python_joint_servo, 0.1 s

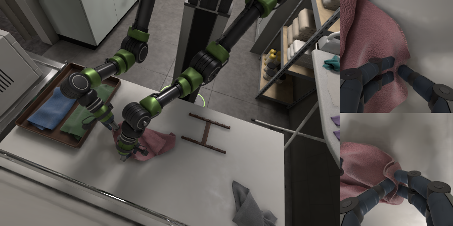R joints 9 28 83 48 -100 113, 639 -212 950, -1 14 -99, -31 -94 -13, 0, tips 0 -11 145, 12 6 147, -12 5 147. L joints -29 44 50 -13 -55 -159, 707 -101 910, 1 -1 -100, 98 -21 1, 2, tips 0 10 146, 12 -10 147, -12 -9 147. Torso joints 649. Base. Camera 859 59 1628, -48 -8 -87, -32 94 9
right.servo_j([0.164, 0.489, 1.445, 0.843, -1.743, 1.975])
right.gripper.move(0.000)
right.move_thumb(0.000, -0.011, 0.145)
right.move_index(0.012, 0.006, 0.147)
right.move_middle(-0.012, 0.005, 0.147)
left.servo_j([-0.505, 0.765, 0.880, -0.230, -0.968, -2.779])
left.gripper.move(0.002)
left.move_thumb(0.000, 0.010, 0.146)
left.move_index(0.012, -0.010, 0.147)
left.move_middle(-0.012, -0.009, 0.147)
torso.move(0.649)
base.move(0.000, 0.000, 0.000)

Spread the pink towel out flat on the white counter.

right.servo_j([0.167, 0.487, 1.507, 0.854, -1.769, 2.025])
right.move_thumb(0.000, 0.004, 0.138)
right.move_index(0.012, -0.007, 0.141)
right.move_middle(-0.012, -0.007, 0.141)
left.servo_j([-0.508, 0.695, 1.091, -0.261, -1.106, -2.754])
left.gripper.move(0.000)
left.move_thumb(0.000, -0.008, 0.137)
left.move_index(0.012, 0.004, 0.141)
left.move_middle(-0.012, 0.005, 0.141)
